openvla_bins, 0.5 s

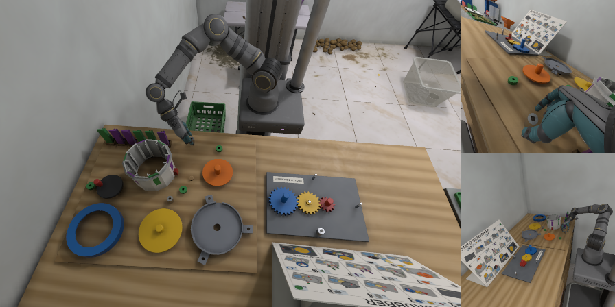R -158 -60 915, 34 40 85, 31 81 -50, 22, tips 13 15 105, 13 64 105, 6 36 62. Base. Camera 1621, 0 -53 -85

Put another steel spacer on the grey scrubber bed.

128 128 129 128 128 128 47 128 134 128 128 124 128 128 128 128 128 128 128
